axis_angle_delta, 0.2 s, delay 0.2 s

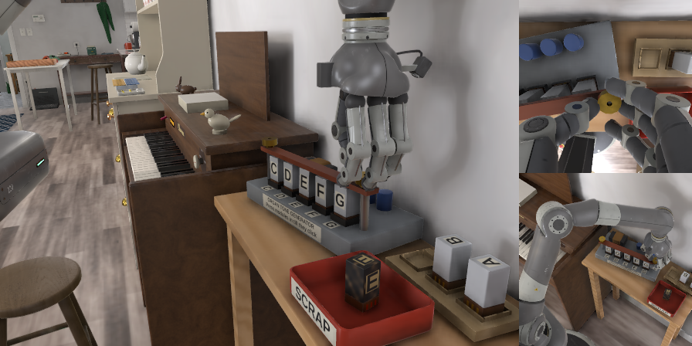R 655 -73 932, 0 0 -100, 13 -99 0, 22, tips 0 -20 175, 30 9 176, 0 26 179, -30 11 175. Camera 436 -642 1130, 12 94 -32, 99 -14 -4

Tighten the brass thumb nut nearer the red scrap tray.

position: 0.3 0.0 0.0; rotation: -0.01 0.00 -1.00 14.1; gripper: 0.8; thumb: 0.0 1.5 -0.6; index: 0.0 0.0 0.0; middle: 0.0 -1.9 -0.6; ring: 0.0 -0.2 0.0
